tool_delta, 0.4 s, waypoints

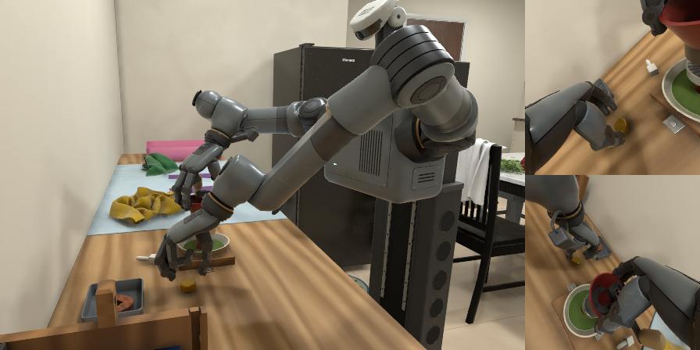R -141 259 873, 1 100 0, -75 1 -66, 80, tips 17 -4 123, 28 94 125, 6 91 125, -14 43 56. L -147 357 709, 0 100 0, 99 0 17, 44, tips 17 -17 123, 26 -77 124, 6 -77 125, -13 -40 67. Base. Camera 1204, 0 22 98, 100 -1 0

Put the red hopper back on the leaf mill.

R500500519500500500485t502527501i500484501m498491499r500500500 L500500500t500500500i500500500m500500499r500500500 B500500500
